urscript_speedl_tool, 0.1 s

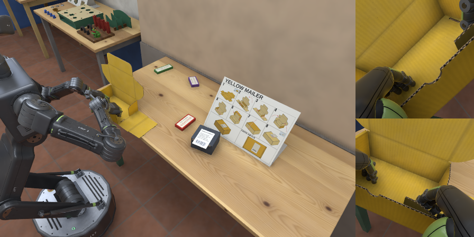R -391 945 1020, -33 93 18, 65 8 76, 74, tips 15 3 124, 22 93 125, 4 91 125, -13 91 122, -27 89 109. L -476 987 1140, -5 100 -5, -76 -7 -64, 91, tips 15 6 124, 21 -100 125, 4 -100 125, -12 -101 122, -28 -100 104. Base. Camera 1808, 0 69 72, 100 0 0

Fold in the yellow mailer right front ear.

speedl(in_tool([0.000, 0.000, 0.000, 0.00, 0.00, 0.00]), a=5) # right
rq_move(62) # right
set_thumb([0.000, 0.000, 0.000]) # right
set_index([0.000, 0.000, 0.000]) # right
set_middle([0.000, 0.000, 0.000]) # right
set_ring([0.000, 0.000, 0.000]) # right
set_little([0.000, 0.000, 0.000]) # right
speedl(in_tool([0.000, 0.000, 0.000, 0.00, 0.00, 0.00]), a=5) # left
rq_move(17) # left
set_thumb([0.000, 0.000, 0.000]) # left
set_index([0.000, 0.000, 0.000]) # left
set_middle([0.000, 0.000, 0.000]) # left
set_ring([0.000, 0.000, 0.000]) # left
set_little([0.000, 0.000, 0.000]) # left
set_base([0.000, 0.000, 0.00])
